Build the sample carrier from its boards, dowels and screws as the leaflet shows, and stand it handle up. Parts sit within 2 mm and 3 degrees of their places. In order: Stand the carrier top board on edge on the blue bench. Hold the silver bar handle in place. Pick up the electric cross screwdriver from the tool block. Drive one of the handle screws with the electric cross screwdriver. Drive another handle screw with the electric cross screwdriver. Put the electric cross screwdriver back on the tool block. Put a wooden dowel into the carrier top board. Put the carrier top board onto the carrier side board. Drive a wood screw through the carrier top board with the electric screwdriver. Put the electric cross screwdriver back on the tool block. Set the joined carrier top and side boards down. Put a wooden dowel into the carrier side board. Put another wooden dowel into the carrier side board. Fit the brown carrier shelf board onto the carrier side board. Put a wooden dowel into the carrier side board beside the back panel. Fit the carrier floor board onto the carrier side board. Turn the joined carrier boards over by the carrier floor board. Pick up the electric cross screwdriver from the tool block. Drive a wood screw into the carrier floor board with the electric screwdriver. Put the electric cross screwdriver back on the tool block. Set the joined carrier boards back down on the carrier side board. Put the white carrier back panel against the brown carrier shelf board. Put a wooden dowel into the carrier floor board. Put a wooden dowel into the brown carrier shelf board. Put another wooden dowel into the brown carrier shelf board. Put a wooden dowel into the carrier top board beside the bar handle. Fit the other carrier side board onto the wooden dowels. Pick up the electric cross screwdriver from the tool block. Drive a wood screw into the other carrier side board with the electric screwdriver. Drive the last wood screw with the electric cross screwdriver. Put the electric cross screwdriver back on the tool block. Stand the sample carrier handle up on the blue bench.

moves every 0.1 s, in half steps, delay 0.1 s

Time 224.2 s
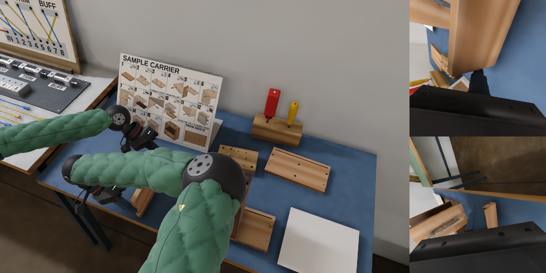C550 R445722359566571473434571524000e504618319 L465721413567571478434571525000e319661362

R508500515 L497508482
R510504513 L498512480
R508506512503498497500 L499514479494504501500
R508504512504498495500 L499512479
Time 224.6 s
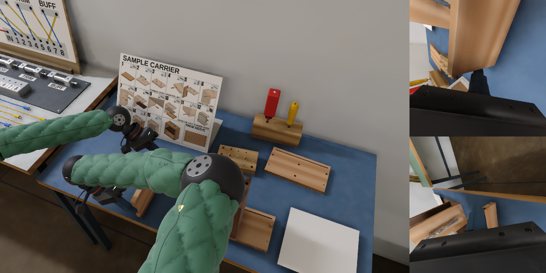C550 R445723360566570473434571524000e503619320 L465722413568570478434571525000e320662361

L497508479
hold
hold
hold
R507502504 L500502484
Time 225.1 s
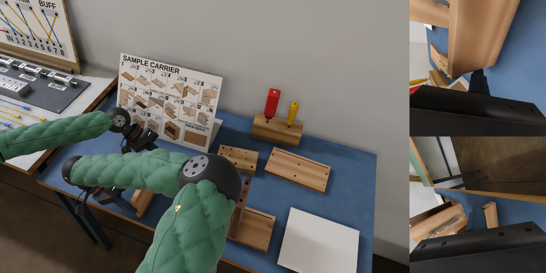C550 R445723360567569473435572524000e502619320 L465723413568570478434572524000e320663361

R505502497 L503502490
R502502488 L506502499
R498500483 L508500506
R497498485 L506494508
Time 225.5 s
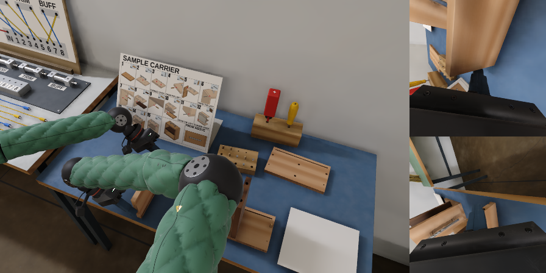C550 R445724358567569475435572524000e503619320 L466724414567570475434571524000e322663361

hold
hold
hold
hold
L501498498
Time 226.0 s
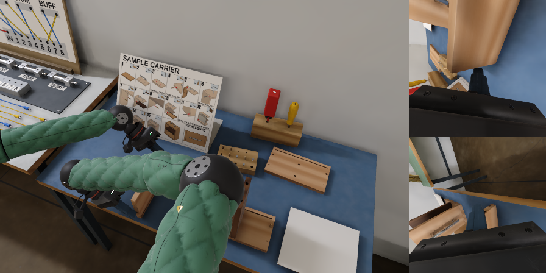C550 R444724358567570475435572524000e503619320 L466724414567570475434571524000e323663361

R503498497
R504498498
hold
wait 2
R498460493e495476503 L502456504e516486508
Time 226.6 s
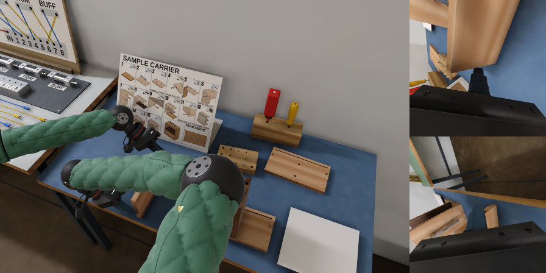C550 R445724358567570475435572524000e503619320 L466724414567570475434571524000e323663361

R496424486e488424505 L505416509e513466516
R496402483502500501500e493408502 L502392510503500500500e506454518
R498408477502500504500e509436495 L491408498507498501536
R510414469506502518500e559448473 L463436479519492503500
